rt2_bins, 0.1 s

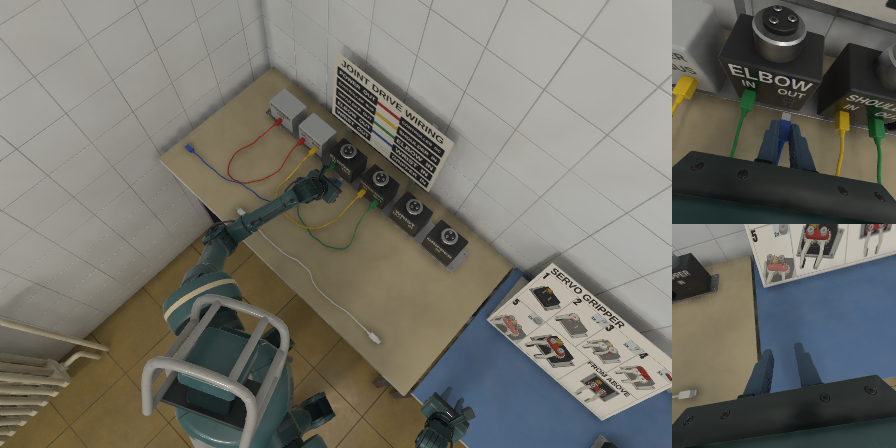R 483 -300 930, 68 18 -71, 25 -97 0, 30. L 568 430 849, 64 18 -75, 26 -97 -1, 15. Base. Camera 171 -124 2262, 21 29 -93, 85 -53 3

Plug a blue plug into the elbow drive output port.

0 128 128 128 128 128 128 186 130 129 128 128 128 128 255 128 128 128
